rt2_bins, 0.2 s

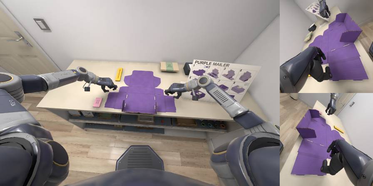R 491 -227 80, 4 11 -99, 37 92 12, 18, tips 17 24 106, 17 70 108, 6 43 74, -10 40 66, -21 39 60. L 547 221 75, 3 -11 -99, -24 96 -12, 16, tips 17 -25 106, 17 -67 107, 6 -44 74, -10 -40 66, -21 -39 59. Base. Head 0 54. Camera 107 0 652, 59 0 -81, 0 -100 0

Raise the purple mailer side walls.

0 134 106 106 130 128 127 209 128 128 128 128 128 128 128 128 128 128 128 128 128 128 128 127 146 109 127 128 128 209 127 129 128 128 125 129 128 128 129 128 128 129 128 128 128 128 128 128 128 128
